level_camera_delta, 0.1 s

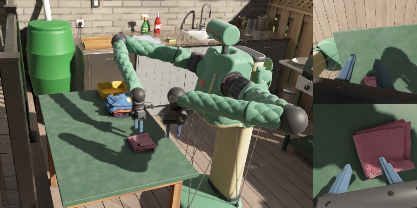R -42 983 1678, 6 99 -14, 41 -16 -90, 59. L 135 823 1359, 0 100 0, -100 0 -8, 39. Base. Camera 1856, 3 44 90, 100 -7 0

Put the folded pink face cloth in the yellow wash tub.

R503529497499500500497 L500500500
